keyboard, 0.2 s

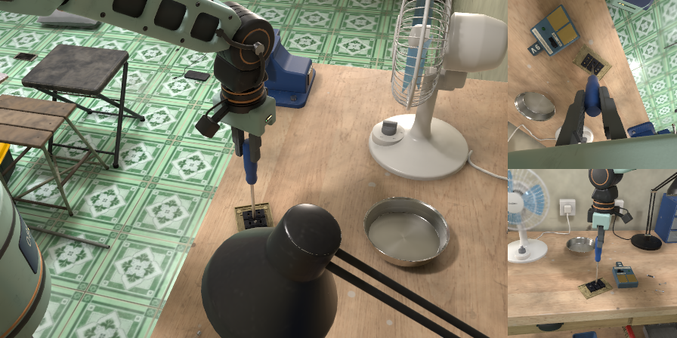R -41 588 639, 0 100 0, -83 0 56, 19. Camera 775, -4 69 72, 100 5 0

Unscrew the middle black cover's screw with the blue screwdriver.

> w1 e25 x19
